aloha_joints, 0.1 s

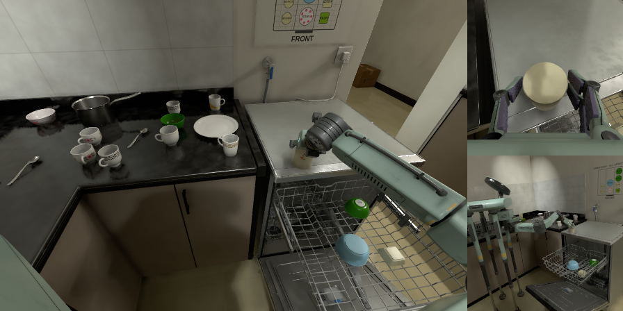R joints 47 93 -82 110 62 -64 -130, 853 128 918, 68 25 -70, 34 -94 0, 79. Torso joints 602. Base. Head 32 39. Camera 229 45 1343, 66 41 -63, 52 -85 0
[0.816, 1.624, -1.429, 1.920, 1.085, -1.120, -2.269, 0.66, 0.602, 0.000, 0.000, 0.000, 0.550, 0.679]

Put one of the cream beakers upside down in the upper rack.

[0.817, 1.622, -1.430, 1.922, 1.081, -1.119, -2.268, 0.52, 0.602, 0.000, 0.000, 0.000, 0.550, 0.679]
